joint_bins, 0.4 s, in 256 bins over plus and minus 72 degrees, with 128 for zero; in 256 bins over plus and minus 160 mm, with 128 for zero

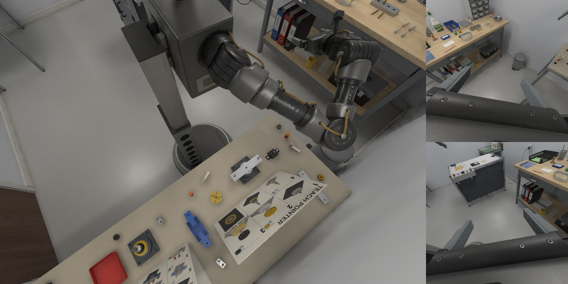R joints 52 55 -30 122 -63 13 -105, 494 -183 1261, 25 85 -46, 97 -25 6, 110. L joints -35 79 77 125 -70 23 -101, 422 448 1350, 67 -52 -54, -70 -69 -20, 110. Torso joints 901. Base. Camera -164 -624 1837, 16 36 -92, 87 -49 -4

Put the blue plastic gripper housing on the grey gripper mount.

128 128 128 128 128 128 128 255 128 128 128 128 128 128 128 255 128 145 128 128
